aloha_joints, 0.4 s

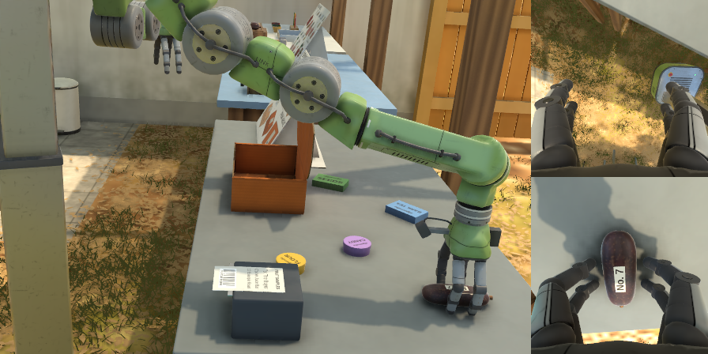R joints 31 46 9 24 152 94 56, 572 -490 818, 0 0 -100, 43 90 0, 66, tips 18 -41 147, 18 41 146, -18 41 146, -18 -41 147. L joints 62 14 61 37 60 -148 88, 318 649 1012, 0 0 -100, 0 -100 0, 126, tips 18 74 147, 18 -74 147, -18 -74 147, -18 74 147. Torso joints 765. Base. Camera -132 -1222 1384, 37 86 -36, 92 -38 6
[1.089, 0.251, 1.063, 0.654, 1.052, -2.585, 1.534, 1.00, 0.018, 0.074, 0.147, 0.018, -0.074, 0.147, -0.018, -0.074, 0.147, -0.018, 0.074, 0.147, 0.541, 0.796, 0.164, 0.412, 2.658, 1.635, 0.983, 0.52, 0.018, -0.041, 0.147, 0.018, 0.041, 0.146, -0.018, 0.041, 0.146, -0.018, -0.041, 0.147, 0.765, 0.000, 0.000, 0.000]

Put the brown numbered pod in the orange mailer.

[1.089, 0.251, 1.063, 0.654, 1.052, -2.585, 1.534, 1.00, 0.018, 0.074, 0.147, 0.018, -0.074, 0.147, -0.018, -0.074, 0.147, -0.018, 0.074, 0.147, 0.541, 0.796, 0.164, 0.412, 2.658, 1.635, 0.983, 0.41, 0.018, -0.033, 0.147, 0.018, 0.033, 0.146, -0.018, 0.033, 0.146, -0.018, -0.033, 0.147, 0.765, 0.000, 0.000, 0.000]
